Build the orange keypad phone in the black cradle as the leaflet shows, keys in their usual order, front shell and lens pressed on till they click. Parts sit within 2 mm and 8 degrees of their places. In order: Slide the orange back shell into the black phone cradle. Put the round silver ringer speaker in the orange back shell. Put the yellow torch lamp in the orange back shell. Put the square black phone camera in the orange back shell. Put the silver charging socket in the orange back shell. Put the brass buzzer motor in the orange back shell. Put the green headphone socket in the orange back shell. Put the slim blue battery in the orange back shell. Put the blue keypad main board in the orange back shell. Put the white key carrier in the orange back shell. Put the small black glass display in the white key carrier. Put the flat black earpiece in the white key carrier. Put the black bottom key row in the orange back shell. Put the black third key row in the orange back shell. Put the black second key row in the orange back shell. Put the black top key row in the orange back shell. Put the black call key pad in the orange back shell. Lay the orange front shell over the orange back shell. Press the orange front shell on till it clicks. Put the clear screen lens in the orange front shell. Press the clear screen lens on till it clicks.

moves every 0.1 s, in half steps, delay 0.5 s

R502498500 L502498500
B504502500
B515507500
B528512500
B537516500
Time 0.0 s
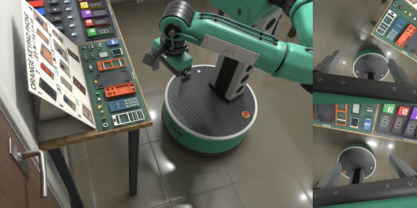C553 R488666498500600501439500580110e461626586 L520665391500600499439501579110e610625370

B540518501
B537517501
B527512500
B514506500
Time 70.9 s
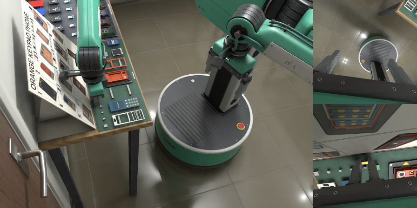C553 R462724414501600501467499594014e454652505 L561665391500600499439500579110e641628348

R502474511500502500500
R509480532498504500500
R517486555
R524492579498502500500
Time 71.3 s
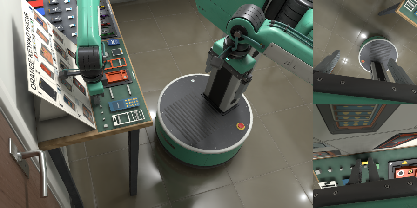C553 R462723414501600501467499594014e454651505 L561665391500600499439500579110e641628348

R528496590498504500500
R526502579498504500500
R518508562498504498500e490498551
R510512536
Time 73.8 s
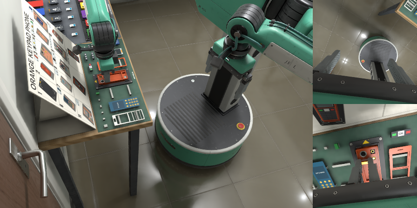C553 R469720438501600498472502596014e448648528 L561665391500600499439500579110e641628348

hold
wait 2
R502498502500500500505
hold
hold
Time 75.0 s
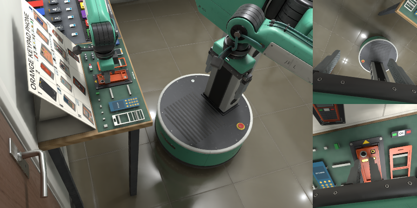C553 R469720437501600498472502596019e448648528 L561665391500600499439500579110e641628348

R484490461500500500497
R477496444
R473502439
R478512450
R485520465
R492518485
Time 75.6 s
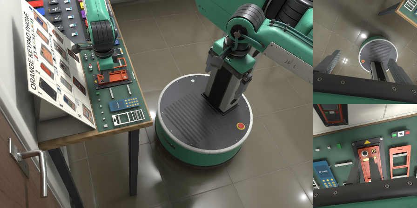C553 R468718436501600498472502596019e448647527 L561665391500600499439501579110e641628348

R498512498
R500506502
hold
hold
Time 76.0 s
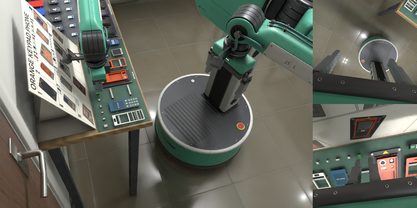C553 R463719423501600499472501596016e450649516 L560665391500600499439500579110e641628348

hold
R499498504
hold
hold
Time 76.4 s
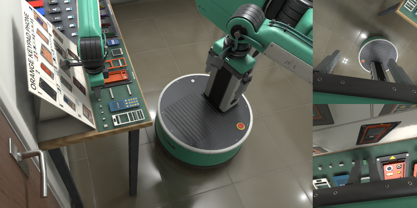C553 R463722421501600499472502596016e451650514 L561665391500600499439500579110e641628348

hold
R502498502500500500491
hold
R502500502
hold
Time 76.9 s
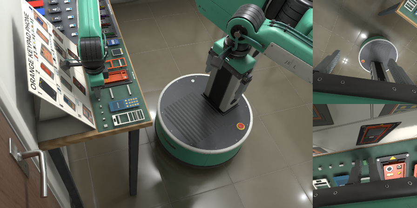C553 R462722421501600498472502596016e451650514 L561665391500600499439500579110e641628348

R500502502
hold
hold
hold
R501490504
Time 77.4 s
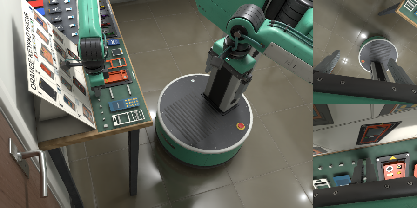C553 R463722421501600499472502596007e451650514 L561665391500600499439500579110e641628348

R505480509
R519474523500500500500
R537478545
R551486561
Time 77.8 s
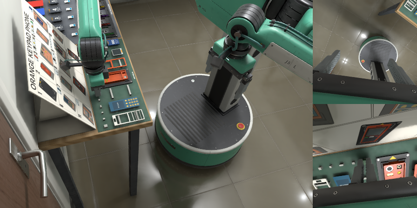C553 R463722421501600499472502596006e451650514 L561665391500600499439500579110e641628348

R559492572502498500500
R562496577
R561498575
R552502565502500498500e494498536
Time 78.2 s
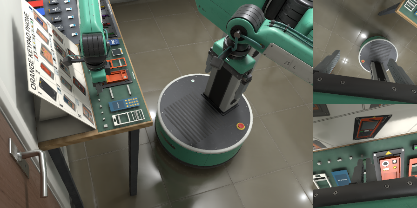C553 R465718424501600499472501596006e450649516 L560665391500600499439500579110e641628348

R543506549e496498524
R526510529
R508514511
R501510504
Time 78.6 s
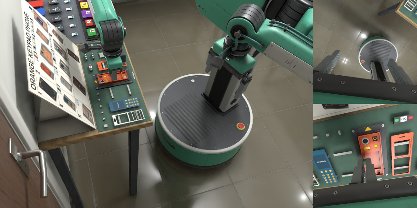C553 R477717439500600499471501596006e448648526 L561665391500600499439500579110e641628348

hold
hold
hold
hold
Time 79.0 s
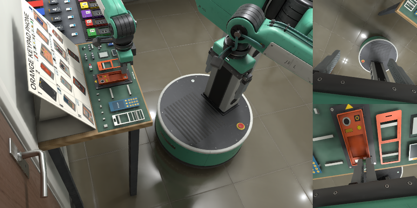C553 R485719448501600500471500596006e447647532 L561665391500600499439500579110e641628348

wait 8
R502498500
hold
R500500500
hold
R499500504
hold
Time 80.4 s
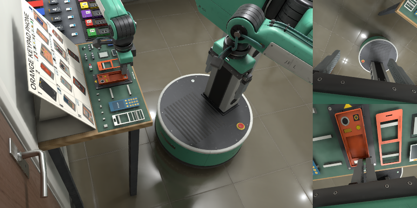C553 R485720448501600500471500596006e447648532 L561665391500600499439500579110e641628348

hold
hold
hold
hold
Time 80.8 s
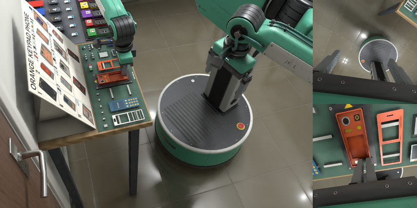C553 R485720448501600500471500596006e447648532 L561665391500600499439500579110e641628348

hold
hold
R500498502500500500507
R502498502
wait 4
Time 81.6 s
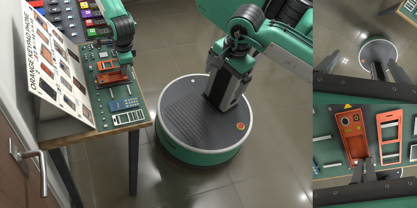C553 R484720448501600500471500596006e447648532 L561665391500600499439500579110e641628348

R499490506
R498482512500500500530
R491482533
R482490558
R475496581
R471498593
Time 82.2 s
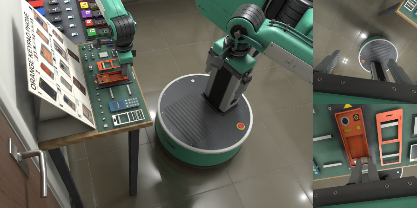C553 R485720448501600500471500596013e447648532 L561665391500600499439500579110e641628348

R468498594
R470498594
R470498594e520492603
R471502591500500502500e523490597
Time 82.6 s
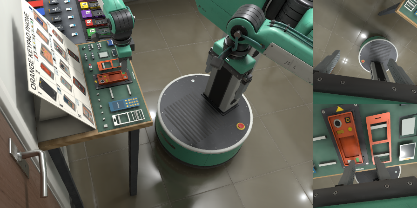C553 R482717454501600500471500596043e446647539 L561665391500600499439500579110e641628348

R476510575e524496577
R483518556e520506554
R491516529
R498518510
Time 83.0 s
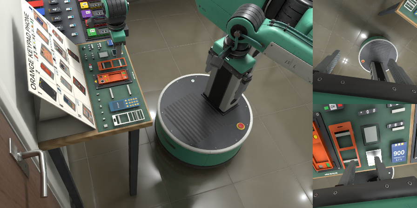C553 R475717474501600500471500596043e448646562 L560665391500600499439500579110e641628348

hold
R502502502
hold
hold
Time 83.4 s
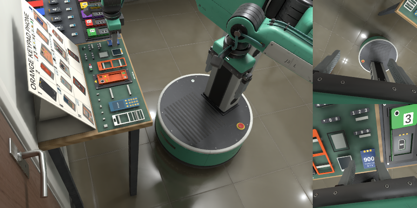C553 R470718489500600500471500596043e453645580 L560664391500600499439501579110e641627348

hold
hold
hold
R502498498
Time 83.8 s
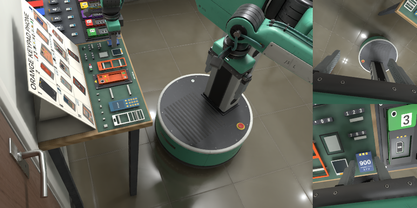C553 R469721491500600500471500596043e453646581 L560665391500600499439501579110e640627348

hold
hold
R502500500
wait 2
R502500502
hold
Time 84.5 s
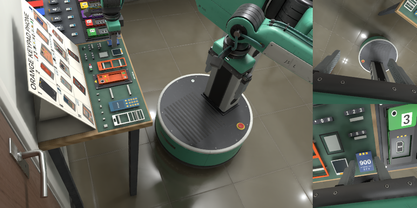C553 R470722491500600500471500596043e453646581 L560665391500600499439501579110e641627348

R502500502
R502500502500500500488
hold
hold
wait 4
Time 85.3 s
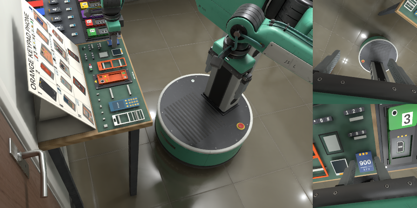C553 R470722491500600500471500596033e453646581 L560665391500600499439501579110e641627348

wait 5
R500486498
R501476492
R505476468
R510482441
R514488415
R516494401e473498390
R517498397 Le500498500
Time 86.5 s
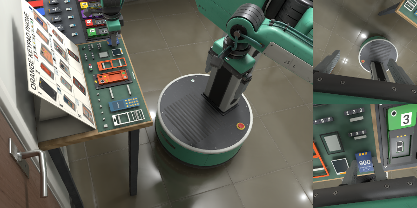C553 R470720491500600500471500596033e453646581 L560665391500600499439501579110e641627348

R515498397
R514496399
R516500401
R514502415
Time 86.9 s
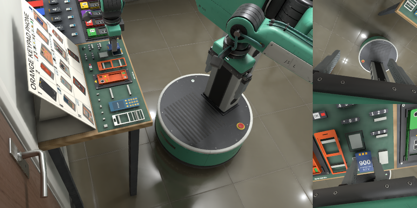C553 R472717477500600500471500596033e449645568 L560665391500600499439501579110e640627348

R511506435
R506510464
R502512488
R500508502
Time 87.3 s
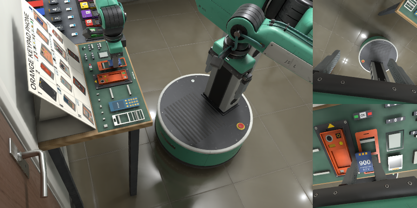C553 R475717454500600501471499596033e446645544 L560665391500600499439501579110e641627348

hold
R500498502500500502500
hold
hold
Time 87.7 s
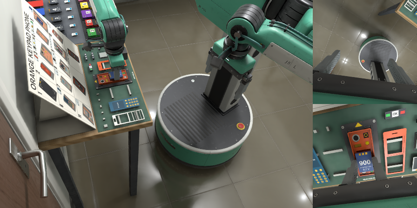C553 R477719442500600501471499596033e447647530 L561665391500600499439500579110e641627348

hold
hold
hold
hold
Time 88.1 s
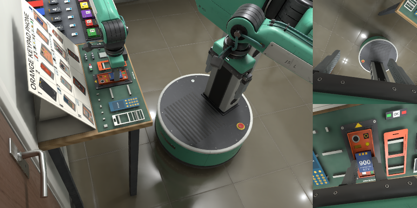C553 R477720442500600500471500596033e447648529 L561665391500600499439501579110e641627348

R499498504
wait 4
R502498500
hold
R500498502
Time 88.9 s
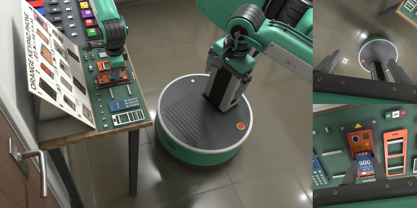C553 R477720443499600500471499596033e447648529 L561665391500600499439500579110e641627348

R499498504
R501500504
hold
hold
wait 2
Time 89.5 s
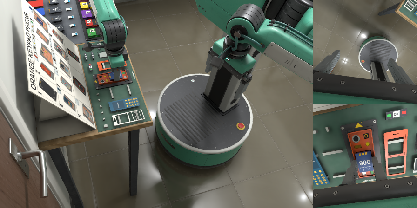C553 R477720442499600500471499596033e447648529 L561665391500600499439500579110e641627348

hold
hold
hold
R500498502500500500505
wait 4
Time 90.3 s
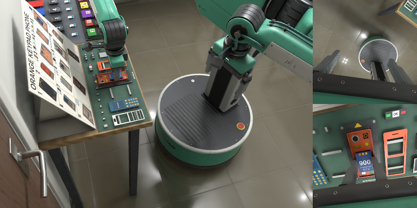C553 R477720443499600500471499596033e447648529 L561665391500600499439500579110e641627348

hold
R502500502500500500475
hold
hold
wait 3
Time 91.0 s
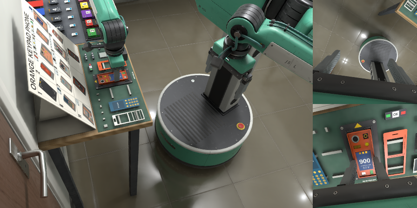C553 R477720443499600501471499596038e447648529 L561665391500600499439500579110e641627348

R500502502
R500506502
R502510502
R502510502
R502512502
R500514502
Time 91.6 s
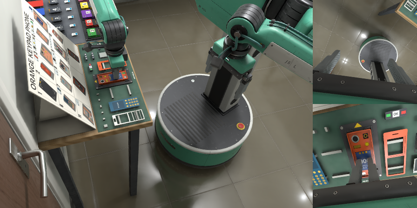C553 R477720443500600501471499596013e447648529 L561665391500600499439500579110e641627348

hold
hold
hold
hold
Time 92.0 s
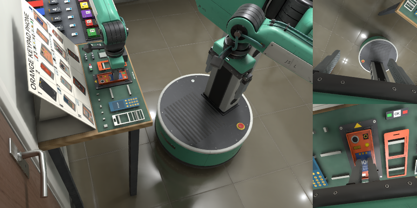C553 R477721443499600500471499596013e447648529 L561664391500600499439500579110e641627348

hold
R502506502
R502496502
R502484500
R503474494
R510476473
R518486450500500500540
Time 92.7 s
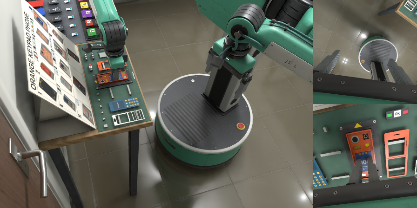C553 R477721443500600500471500596013e447649529 L561665391500600499439500579110e641627348

R526494427
R528498415
R531500412
R530504416498500500500
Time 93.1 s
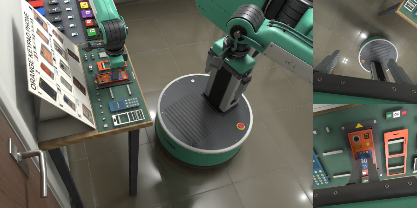C553 R477719442500600501471499596013e447647529 L560665391500600499439500579110e641627348

R525514431
R518522452
R508524477
R503518494
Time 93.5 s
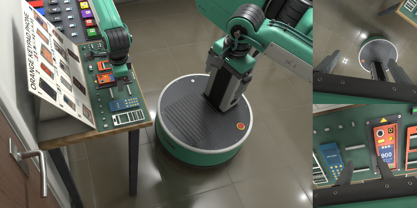C553 R482717427500600501471499596053e451648514 L560665391500600499439501579110e641627348

hold
hold
hold
hold
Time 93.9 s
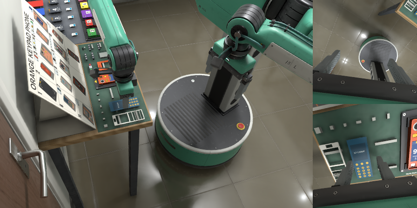C553 R487720412501600501471499596053e457651499 L561665391500600499439500579110e641627348

hold
hold
hold
hold
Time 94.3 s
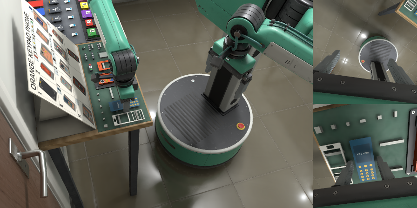C553 R488723411500600501471500596053e458652498 L561665391500600499439500579110e641627348

R500498502500500500488
hold
hold
hold
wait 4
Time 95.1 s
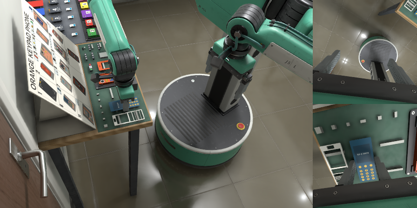C553 R488723411501600501471500596043e458652498 L561665391500600499439500579110e641627348

hold
R500486502
R499476508
R490472527
R479476551
R470484572
R466492584
R463498589
R464500587e477488581
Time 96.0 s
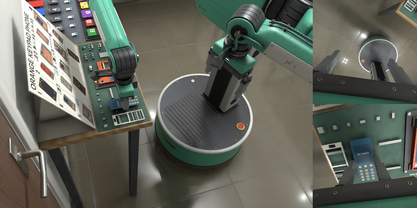C553 R487720412500600501471500596043e458651499 L561665391500600499439500579110e641627348

R470502574e482490572
R476504559
R488510535502500498500
R496512513
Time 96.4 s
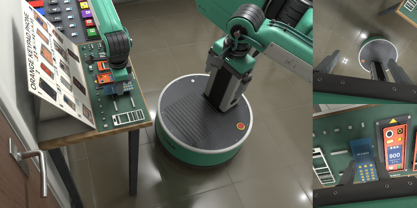C553 R481717427500600500471500596043e452648512 L560665391500600499439500579110e641627348

R500510502
hold
hold
hold
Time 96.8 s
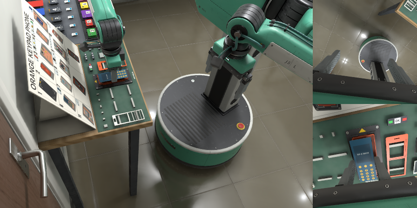C553 R475718440500600500471500596043e447647528 L561665391500600499439500579110e641627348

hold
hold
hold
hold
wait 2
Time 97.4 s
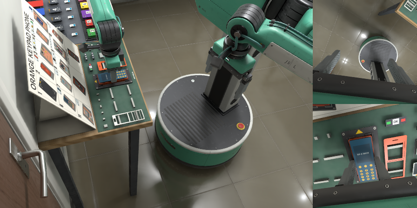C553 R474720442501600501471499596043e447648529 L561665391500600499439500579110e641627348

hold
hold
R502498502500500500506
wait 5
R502490498
R506482489500500500504
R514484466
R523492443
R533496420
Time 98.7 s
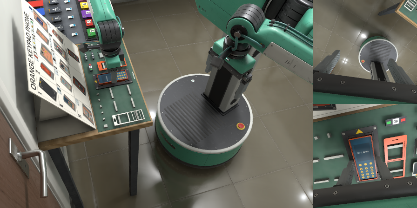C553 R474720442501600501471499596049e447648529 L561665391500600499439500579110e641627348

R537498409
R540498403
R540498405
R540500405498500502500
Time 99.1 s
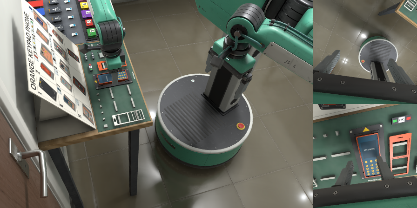C553 R476717436501600501471499596053e448647526 L561664391500600499439501579110e641627348

R537502411
R530510426
R523520447
R512522474
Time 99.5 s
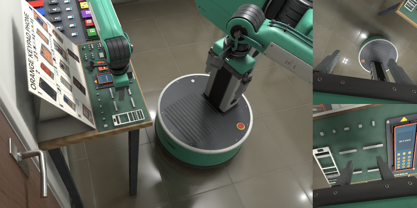C553 R484717417501600502471499596053e454648506 L561665391500600499439501579110e641627348

R503516492
R498508502
hold
hold
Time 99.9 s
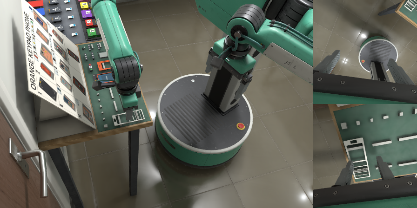C553 R492719399501600502471499596053e464650488 L561665391500600499439500579110e641627348

hold
hold
hold
hold
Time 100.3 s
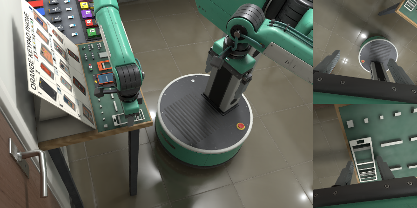C553 R493723396501600501471499596053e467653485 L560665391500600499439501579110e640627348

hold
hold
R502498502500500500489
hold
hold
R500498502500500500497
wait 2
R502498502500500500496
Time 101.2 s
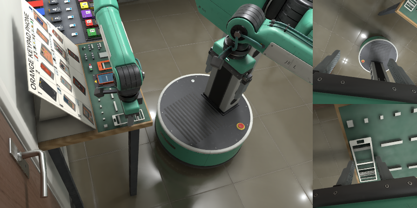C553 R493723396501600501471499596043e466653485 L561665391500600499439500579110e641627348

R502498502500500500508
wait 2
R499486504
R498474510
R489472533
R478478559
R468486582
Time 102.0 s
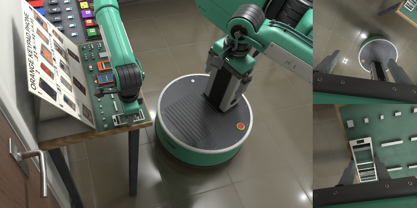C553 R493723396501600502471499596043e467653484 L561665391500600499439500579110e640627348

R462494595
R462498599
R461498601
R461498601e467490592
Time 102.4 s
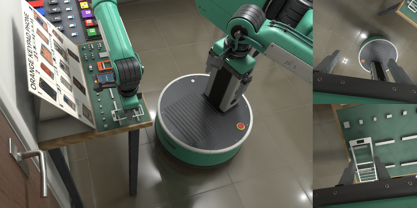C553 R491718400500600501471499596043e464650487 L561665391500600500439500579110e640627348

R464498597e473490591
R470502584e481496578
R477508565e488502559
R486510536
